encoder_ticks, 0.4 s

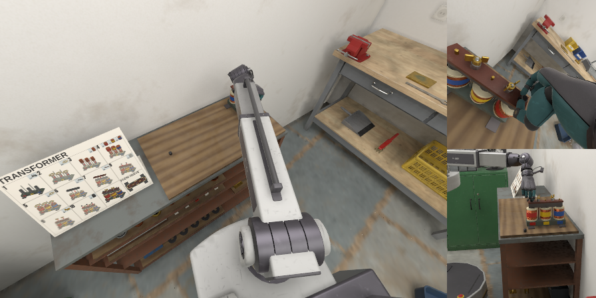R joints 13 89 157 -32 -74 67, 712 -237 152, -1 4 -100, 26 -97 -4, 0, tips 17 36 104, 20 59 103, 7 33 70, -8 29 64, -17 31 57. Torso joints 689. Base. Camera 23 148 837, 54 -18 -82, -32 -95 0
2194,3060,157,1688,1209,2812,0,17,36,104,20,59,103,7,33,70,-8,29,64,-17,31,57,689,0,0,2048

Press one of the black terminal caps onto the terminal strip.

2195,3061,155,1688,1209,2812,0,17,35,104,20,60,104,7,33,70,-8,30,63,-17,31,56,689,0,0,2048
